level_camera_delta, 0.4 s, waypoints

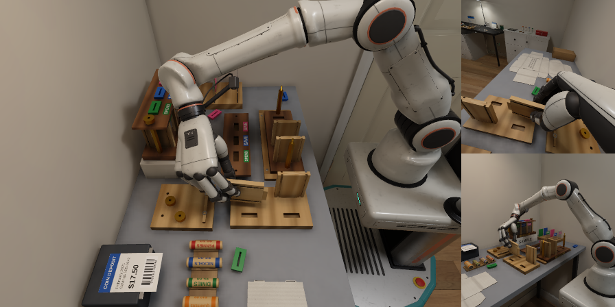R -14 522 367, 43 90 -10, -15 -4 -99, 6, tips 21 51 176, 33 78 178, 9 78 177, -14 58 85, -30 57 77. Base. Camera 620, -2 73 68, 100 3 0

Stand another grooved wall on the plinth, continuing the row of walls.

R500478500500500499494t504533486i497482493m499486492r499501496l500502496 B500500500
